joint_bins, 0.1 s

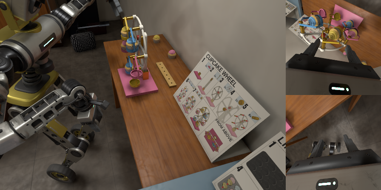R joints 65 64 -64 126 80 -85 47, 388 -213 139, 17 18 -97, 20 -97 -14, 64. L joints 143 88 -95 125 -66 93 -100, 335 303 384, 49 -28 -83, -45 73 -51, 82. Torso joints 339. Base. Camera 670 -656 768, -15 70 -70, 98 21 0

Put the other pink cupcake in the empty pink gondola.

128 128 128 128 128 128 128 148 127 132 129 127 122 128 136 191 128 128 128 128
